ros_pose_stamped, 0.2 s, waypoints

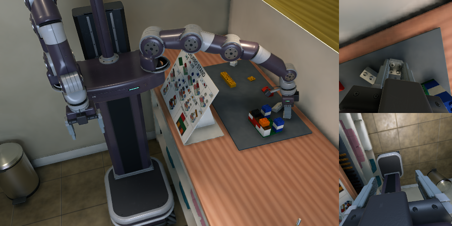R 323 -134 224, 0 0 -100, 0 -100 0, 94. L 293 747 28, 10 15 -98, 85 -53 1, 30. Base. Camera 1152 -14 975, -73 17 -66, 27 96 -6
right_pose: {position: {x: 0.3226, y: -0.1344, z: 0.2238}, orientation: {x: 1.000, y: 0.000, z: -0.001, w: 0.001}}
right_gripper: {position: 0.0940}
left_pose: {position: {x: 0.2934, y: 0.7471, z: 0.0279}, orientation: {x: -0.871, y: -0.483, z: -0.083, w: 0.042}}
left_gripper: {position: 0.0303}
base: {forward: 0.0000, left: 0.0000, turn_left: 0.000}

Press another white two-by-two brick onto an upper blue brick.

left_pose: {position: {x: 0.2928, y: 0.7475, z: 0.0278}, orientation: {x: -0.870, y: -0.483, z: -0.083, w: 0.042}}
left_gripper: {position: 0.0000}
base: {forward: 0.0000, left: -0.0001, turn_left: 0.000}
